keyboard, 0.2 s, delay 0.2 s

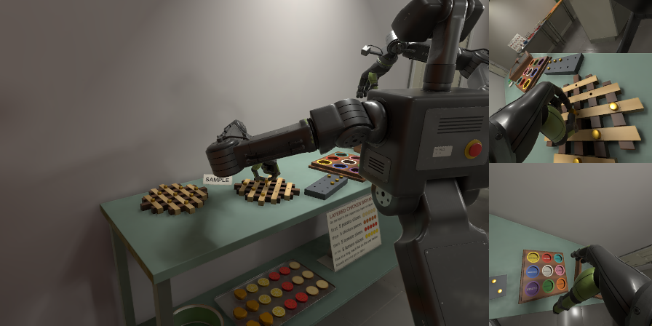R 476 156 1261, 0 100 1, -22 -1 98, 96, tips 15 -12 123, 21 106 124, 4 106 125, -13 107 122, -28 104 102. L 82 445 1104, 4 100 2, -99 4 -12, 2, tips 18 -34 106, 19 -57 108, 7 -45 63, -10 -43 56, -22 -42 51. Base. Camera 484, 0 32 95, 100 0 0

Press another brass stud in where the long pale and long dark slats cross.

L> f1 x2
